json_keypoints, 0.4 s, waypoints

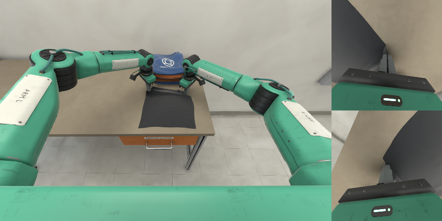R 733 -129 813, 1 1 -100, -77 64 -1, 0. L 747 104 836, 4 0 -100, 81 59 3, 2. Base. Head 0 52. Camera 131 0 1407, 61 0 -79, 0 -100 0
{"right": {"points": [731.5, -129.5, 933.3, 740.6, -135.2, 813.4, 725.2, -122.4, 813.3]}, "left": {"points": [742.0, 103.5, 956.0, 755.5, 110.5, 836.5, 737.7, 97.6, 835.7]}, "base": [0.0, 0.0, 0.000], "head": [-0.001, 0.907]}

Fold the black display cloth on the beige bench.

{"right": {"points": [732.5, -131.8, 929.2, 746.7, -141.8, 809.2, 719.7, -119.6, 809.2]}, "left": {"points": [741.2, 103.4, 955.4, 754.2, 109.9, 835.9, 738.0, 98.1, 835.1]}, "base": [-0.1, 0.0, 0.000], "head": [0.002, 0.906]}
